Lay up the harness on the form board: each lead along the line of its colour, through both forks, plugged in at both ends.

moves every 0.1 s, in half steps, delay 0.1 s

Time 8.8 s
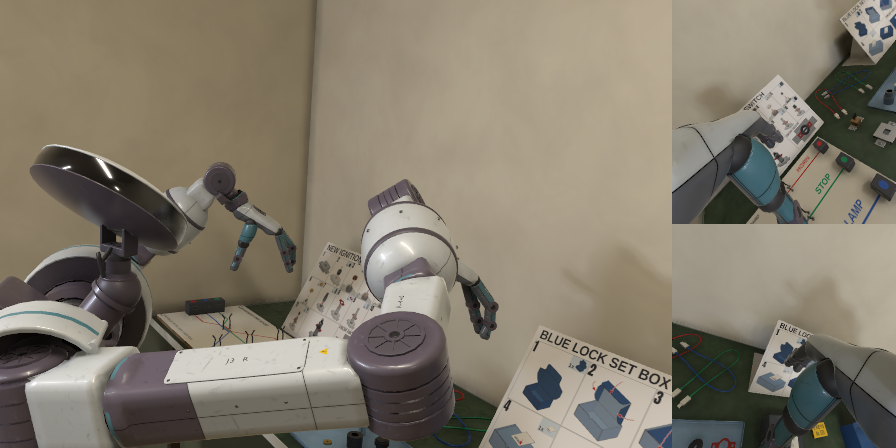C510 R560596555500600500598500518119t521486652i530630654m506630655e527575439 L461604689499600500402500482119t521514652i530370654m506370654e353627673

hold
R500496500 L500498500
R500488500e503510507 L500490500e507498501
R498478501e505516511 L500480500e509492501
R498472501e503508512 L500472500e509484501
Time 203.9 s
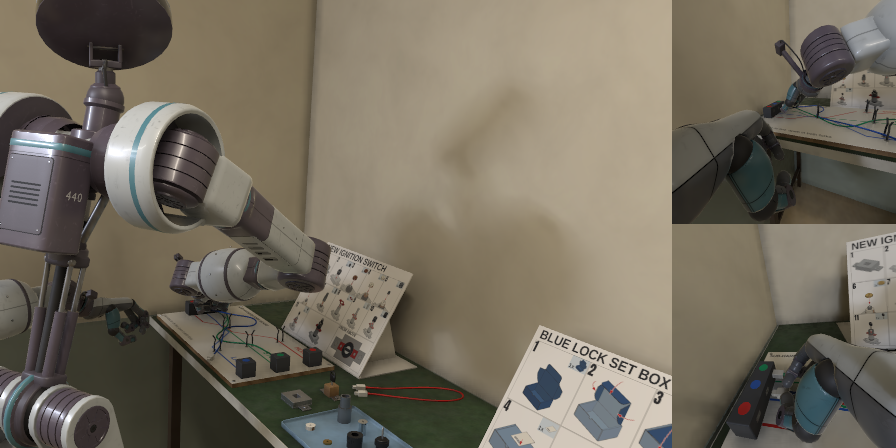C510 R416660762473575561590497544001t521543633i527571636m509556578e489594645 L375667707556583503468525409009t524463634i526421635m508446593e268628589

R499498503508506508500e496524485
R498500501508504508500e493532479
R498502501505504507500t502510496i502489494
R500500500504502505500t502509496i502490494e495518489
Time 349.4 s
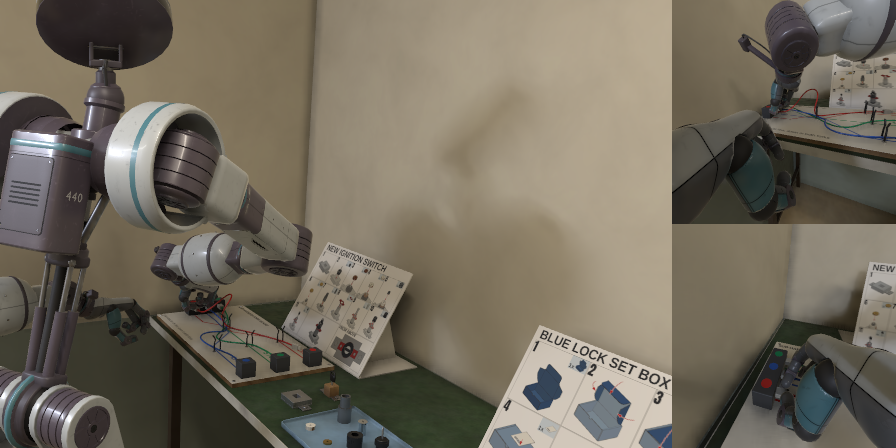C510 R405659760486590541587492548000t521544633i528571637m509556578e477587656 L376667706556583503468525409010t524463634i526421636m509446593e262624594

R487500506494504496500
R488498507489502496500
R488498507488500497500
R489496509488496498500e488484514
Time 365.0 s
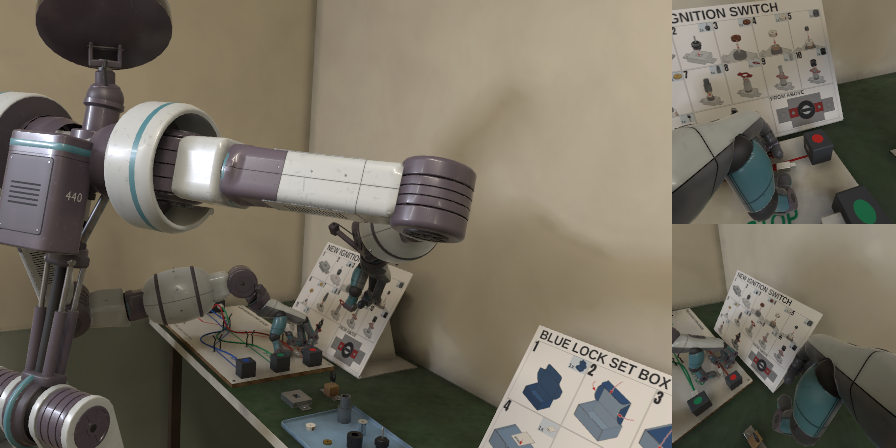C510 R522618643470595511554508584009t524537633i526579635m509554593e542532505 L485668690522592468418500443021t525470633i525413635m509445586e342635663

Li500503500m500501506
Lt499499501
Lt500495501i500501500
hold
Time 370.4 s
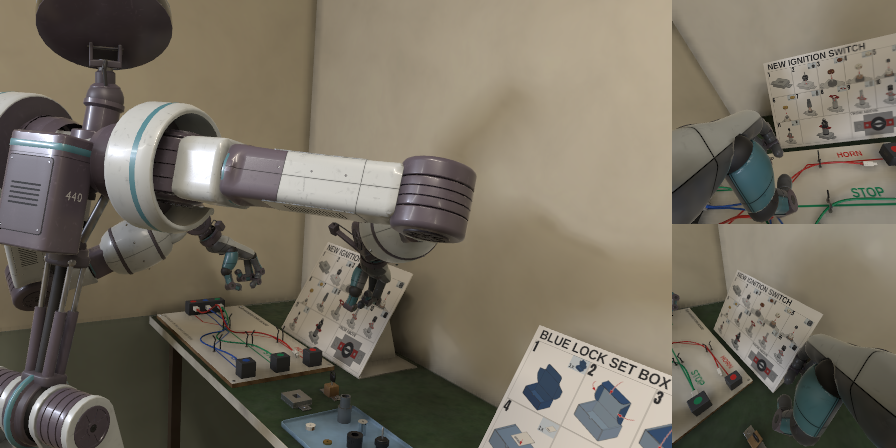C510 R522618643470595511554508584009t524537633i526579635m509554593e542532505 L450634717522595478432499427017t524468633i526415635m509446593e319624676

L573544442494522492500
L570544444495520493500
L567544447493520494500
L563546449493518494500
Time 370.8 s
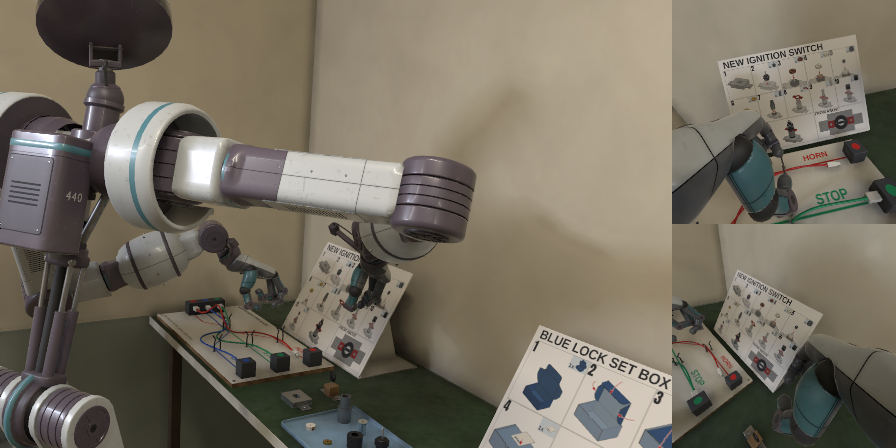C510 R522617643470595511554508584009t524537633i526579635m509554593e542532505 L465644705522593471421500439017t524468633i526415635m509446593e329628673

L559546455496516495500
L550546459497512497500
L539544464497510497500
L527538471
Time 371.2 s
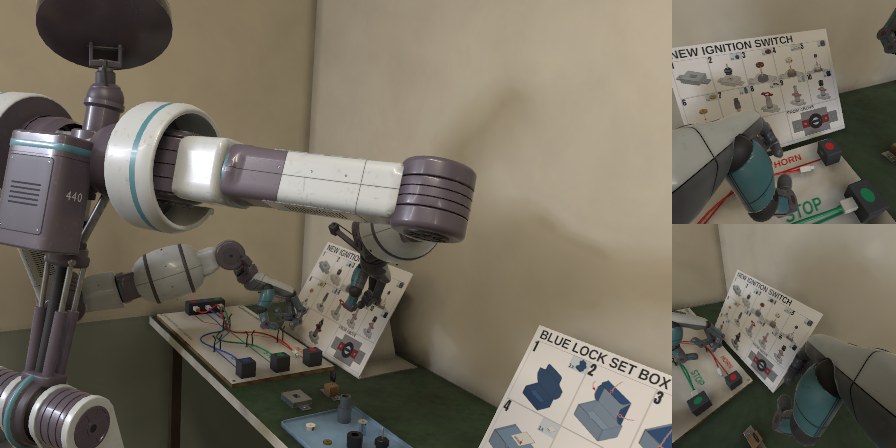C510 R523618643470595511554508584009t524537633i526579635m509554593e542532505 L477654695521591465414499449017t524468633i526415635m509446593e337631669

L514530483499502498500
L508516492499502498500
hold
hold
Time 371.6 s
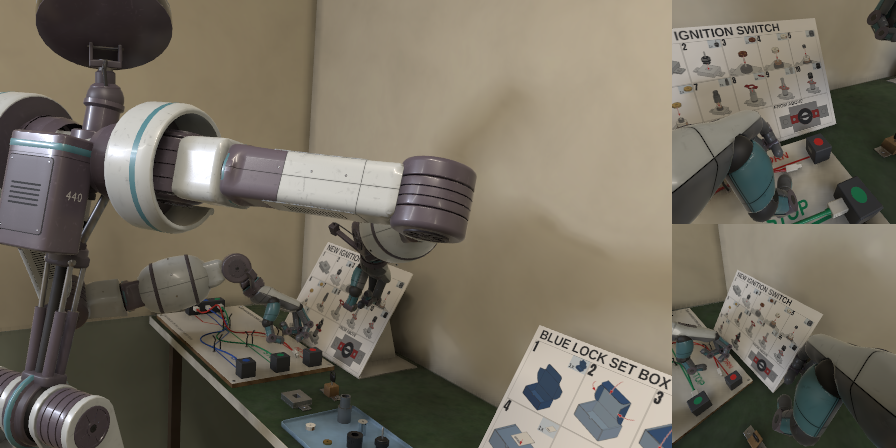C510 R522618643470595511554508584009t524537633i526579635m509554593e542532505 L480659691521591463413500451017t524468633i526415635m509446593e338632668

hold
hold
L502510495
L507518491
L506524489500502500500
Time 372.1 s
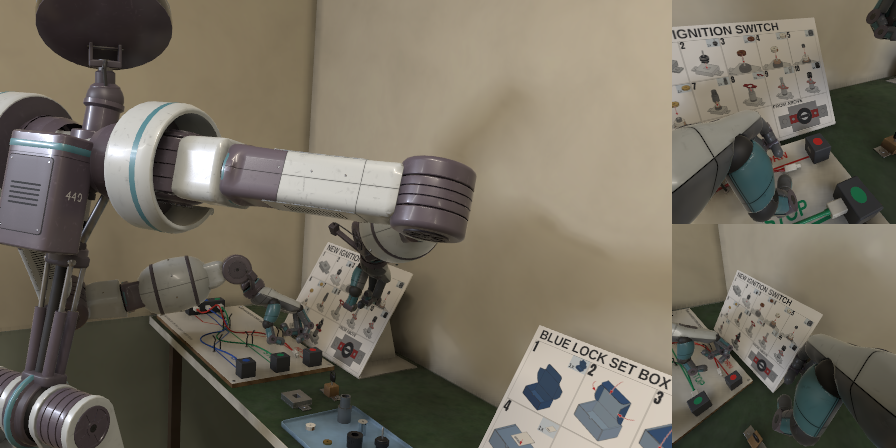C510 R522618643470595511554508584009t524537633i526579635m509554593e542532505 L481661690521591463413500451017t524468633i526415635m509446593e339633667

L505524491
L502522495
L500518496
L499510498
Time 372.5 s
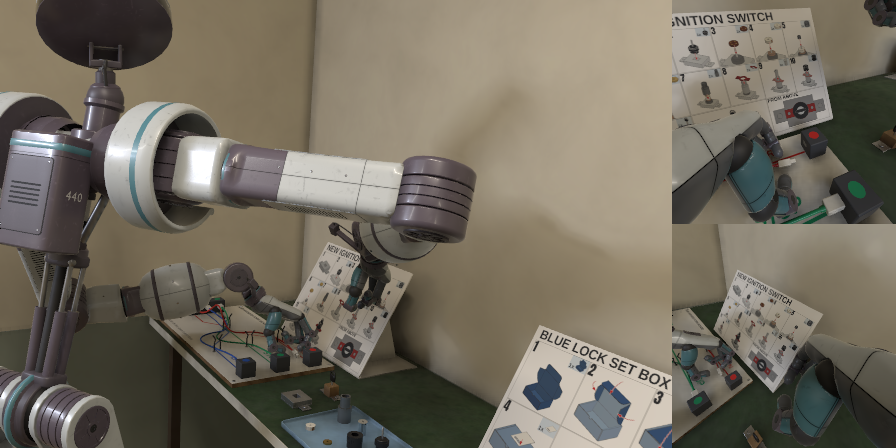C510 R522618643470595511554508584009t524537633i526579635m509554593e542532505 L481666689520591463412500452017t524468633i526415635m509446593e339634665

hold
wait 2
Lt500498500i500502500
Lt500495500i500505500
Lt500492500i501508500
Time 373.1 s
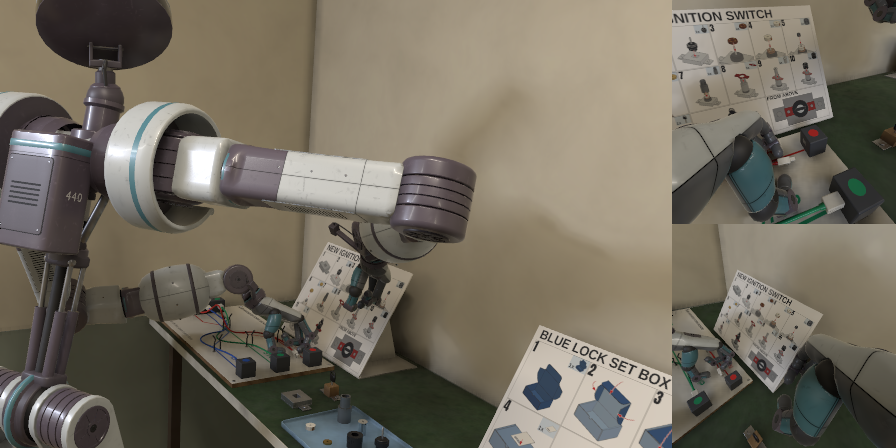C510 R522618643470595511554508584009t524537633i526579635m509554593e542532505 L481666689520591463412500452013t524465633i526419635m509446593e339634665

Lt499491500i500505500
Lt500494500i501505500
Lt500505500i500501500
Lt500503499i500504499m500500498
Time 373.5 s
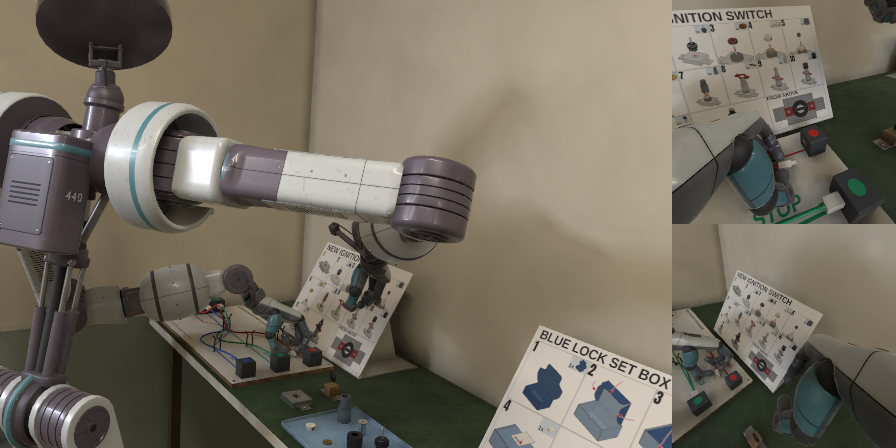C510 R522618643470595511554508584009t524537633i526579635m509554593e542532505 L481666689520591463412500452004t524460633i527424635m509446593e339634665

Lt500502500i500502500m500499500
Lt500497500m500500501
Lt500499500
Lt500497499i500503499m500500499
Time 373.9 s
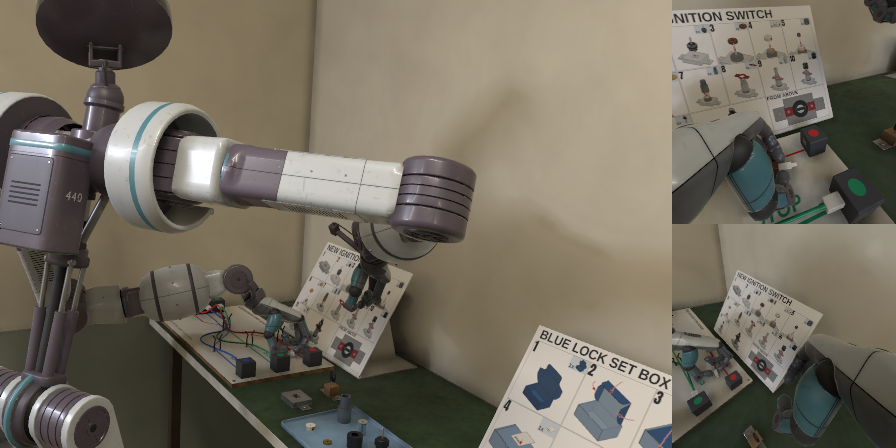C510 R522618643470595511554508584009t524537633i526579635m509554593e542532505 L481666689520591463412500452005t524461633i527426635m509446593e339634665

Lt501495498i501505498m500500496
Lt500497500i500500501m499500500
Lt500499500i500501500m500500501
Lt500499500i500502499m500500498
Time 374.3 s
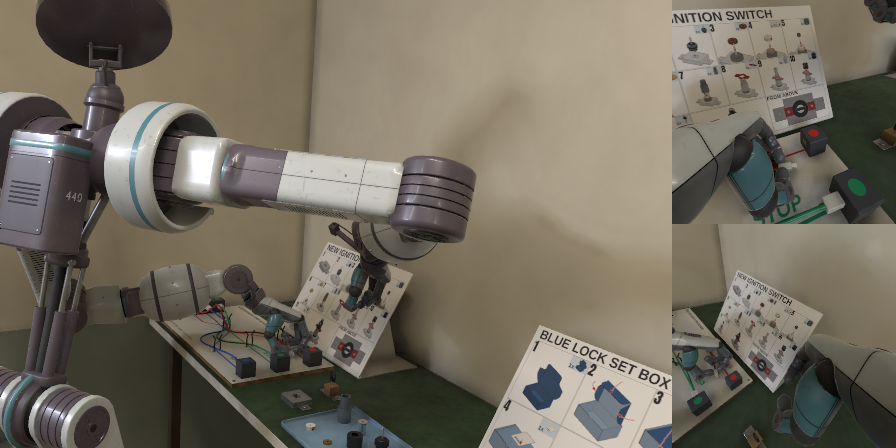C510 R522618643470595511554508584009t524537633i526579635m509554593e542532505 L481666689520591463412500452001t524458632i527428635m508446592e339634665

Li500501499m500500496
Li500502500m500500496
Lm500500497
Li500501500
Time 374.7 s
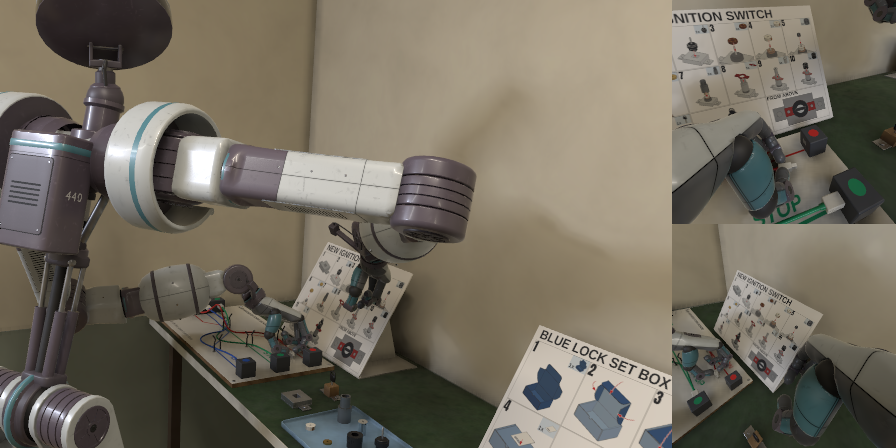C510 R522618643470595511554508584009t524537633i526579635m509554593e542532505 L481666689520591463412500452000t525457632i527429635m508446587e339634665

hold
Lt500500501m500500501
Lm500500502
hold
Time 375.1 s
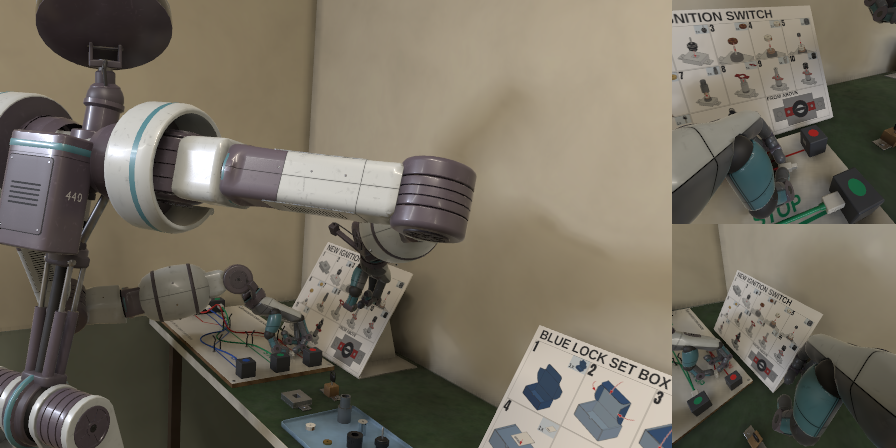C510 R522618643470595511554508584009t524537633i526579635m509554593e542532505 L481666689520591463412500452000t525458633i527429635m509446587e339634665

hold
L509502505500496500500m500500499
L518502512500492500500i500499500
L523500514500490500500t500501500
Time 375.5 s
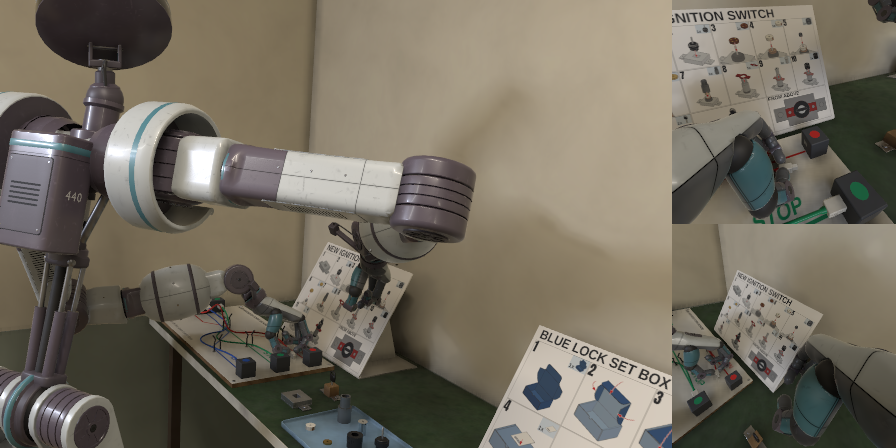C510 R522618643470595511554508584009t524537633i526579635m509554593e542532505 L483667690521591463414500449000t525458633i527429635m509446587e341634665

L523498514500490500500t500502500i500498500
L517496510499494503500
L509490507498496505500t500503500i500497500
L505484502499498507500t500502500i499497500m500500501
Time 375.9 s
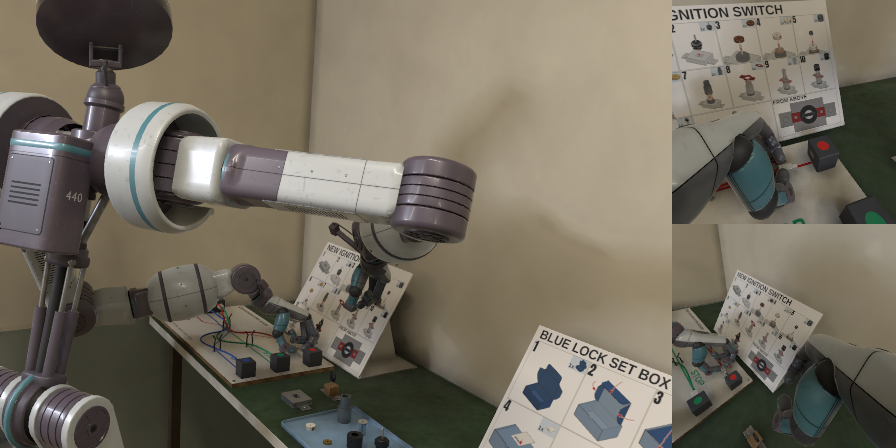C510 R523618643470595511554508584009t524537633i526579635m509554593e542532505 L487665692522591464417498445003t524460633i527426635m509446587e345634665

L504484500497500508500t500501500i499497500m500500503
L505488502495500509500t500499500m500500504
L506492504495500509500
L505496502495502509500m500500503
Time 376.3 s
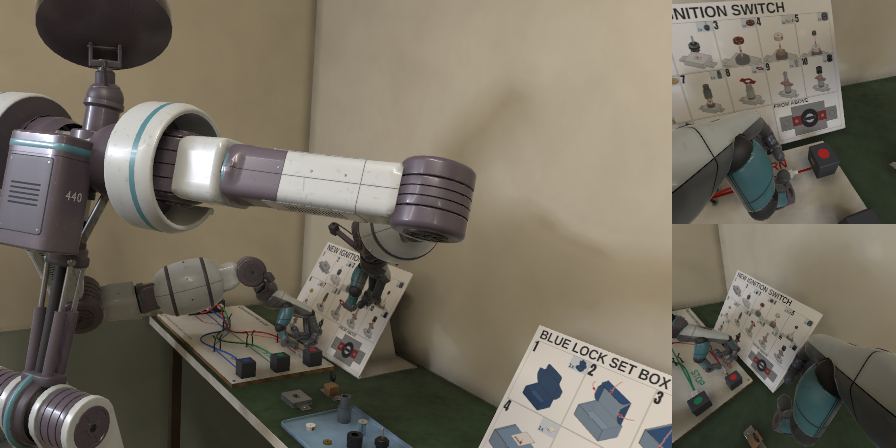C510 R522618643470595511554508584009t524537633i526579635m509554593e542532505 L488663693515591460417490445005t525460633i526423635m509446591e349632667

L505496502495502509500
L506496504495500509500
L506498504495500509500
L506498504495500509500
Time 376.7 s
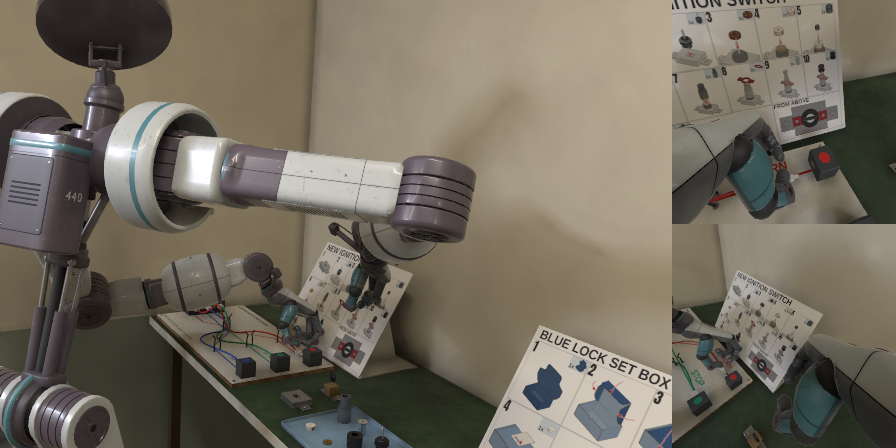C510 R522618643470595511554508584009t524537633i526579635m509554593e542532505 L489662693509590457418483446005t525460633i526423635m509446593e354630670

L506498504495500509500
hold
hold
hold
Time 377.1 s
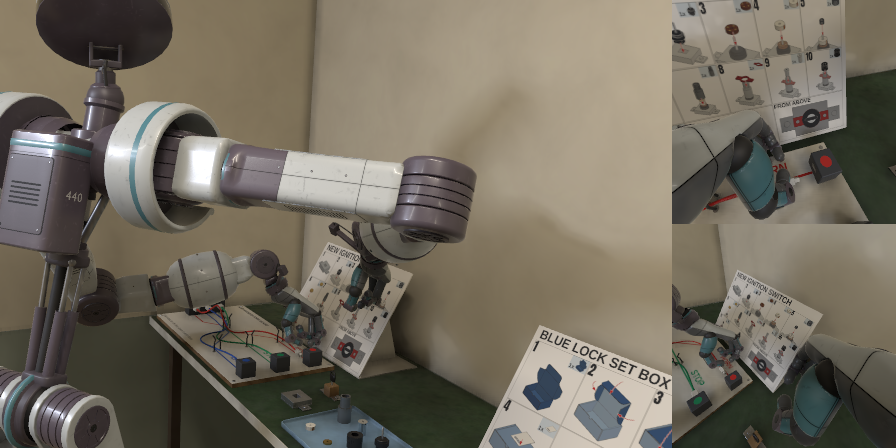C510 R523618643470595511554508584009t524537633i526579635m509554593e542532505 L489662693507589455419479446005t525460633i526423635m509446593e356628671

hold
hold
hold
hold
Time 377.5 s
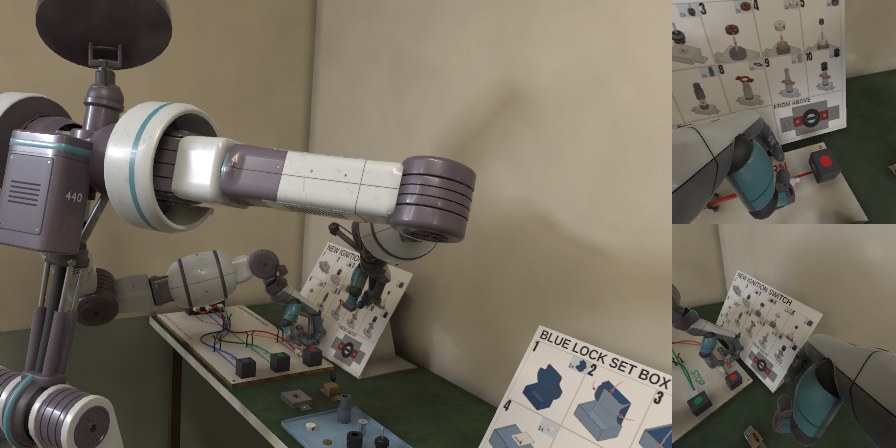C510 R522618643470595511554508584009t524537633i526579635m509554593e542532505 L489662693507589455419479446005t525460633i526423635m509446593e356628671

L497506499i500501500
L497510497t500499500
L497510497t500497499i501503499m500500498
L497508497t499500500i500501500m500499500
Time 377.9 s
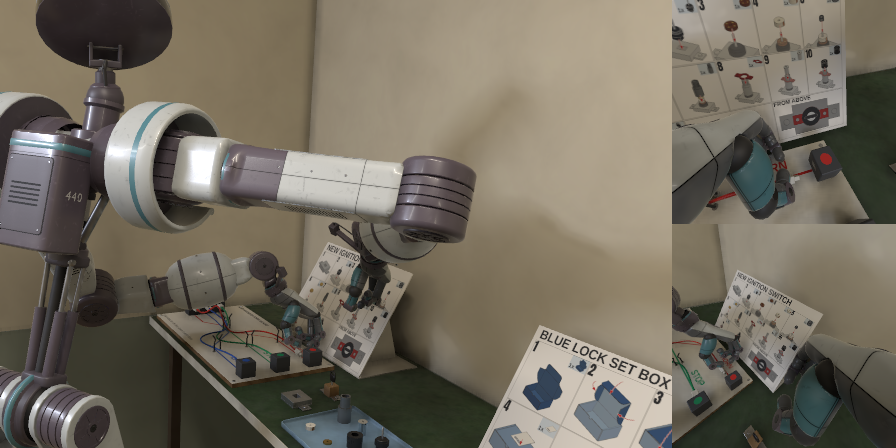C510 R522618643470595511554508584009t524537633i526579635m509554593e542532505 L489663693507589455419479446002t525458633i527425635m509446592e355629671

L495510498t500498499i500502499m500500499
L494510496t500500501i500500501m500500501
L491508495m500500501
L489508494t499502502
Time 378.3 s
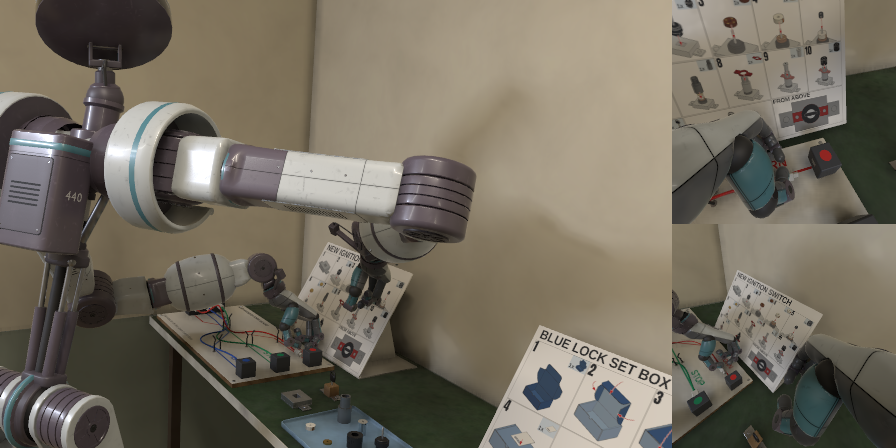C510 R522618643470595511554508584009t524537633i526579635m509554593e542532505 L487664692507589456418479446001t525457632i527425636m509446592e354629670

L489508494
L491510493t498503502
L491508495
L491506495
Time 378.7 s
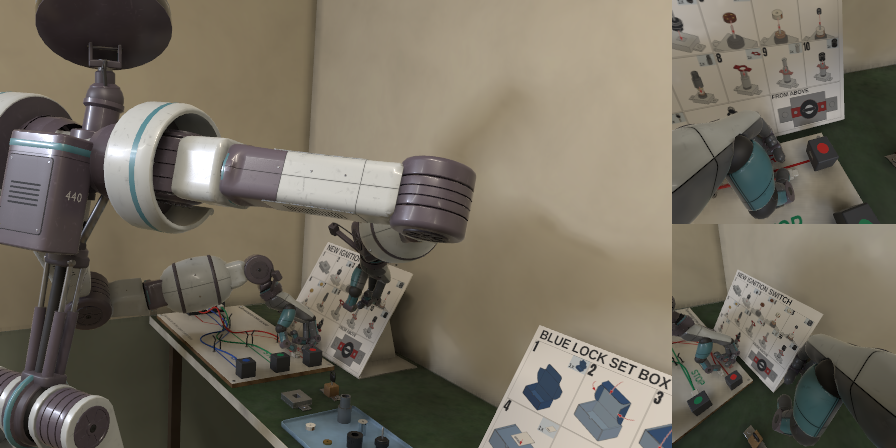C510 R522618643470595511554508584009t524537633i526579635m509554593e542532505 L486665691507589455419479446003t524458633i527425636m509446593e352630669

hold
hold
Lt499502502
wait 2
Lt499503502
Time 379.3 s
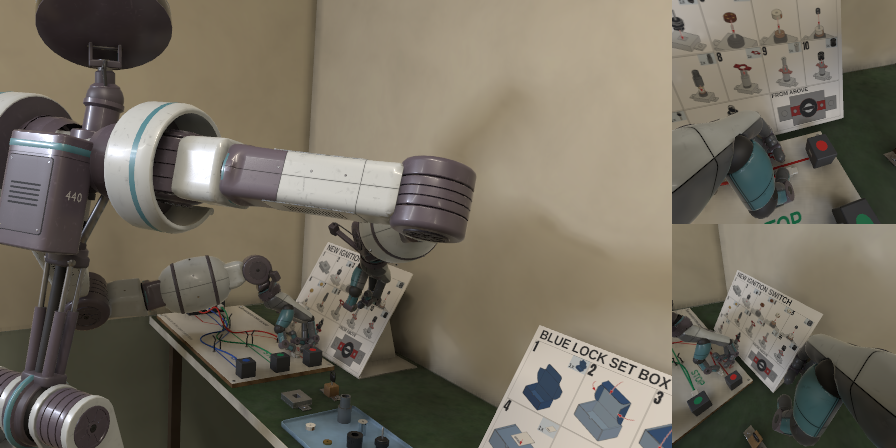C510 R522618643470595511554508584009t524537633i526579635m509554593e542532505 L485665691507589455419479446002t524458633i527425636m509446593e351630669

L500502500499500503500
L499500498
L499500498499500503500
L497502499497500503500
L495502498
